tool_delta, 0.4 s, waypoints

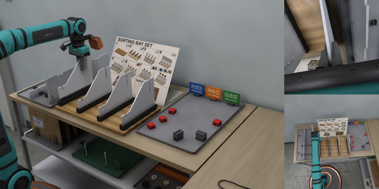R -353 659 1695, 0 100 0, -78 0 62, 5. Base. Camera 827, -2 44 90, 100 5 0

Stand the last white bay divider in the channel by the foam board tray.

R501500514500500500495 B500500500
